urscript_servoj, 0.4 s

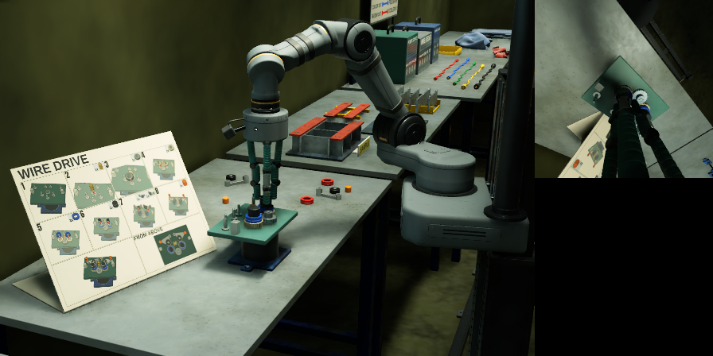R joints 43 -86 28 81 -25 85 123, 466 155 142, -1 -1 -100, -97 26 0, 27. Torso joints 716. Base. Camera 181 1736 699, 17 -94 -31, -98 -18 1
servoj([0.7588, -1.4974, 0.4879, 1.4159, -0.4370, 1.4853, 2.1402])
rq_move(202)
set_torso([0.716])
set_base([0.000, 0.000, 0.0000])

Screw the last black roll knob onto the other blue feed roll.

servoj([0.7818, -1.5215, 0.4985, 1.3976, -0.4367, 1.4865, 2.8662])
rq_move(171)
set_base([0.000, 0.000, -0.0002])
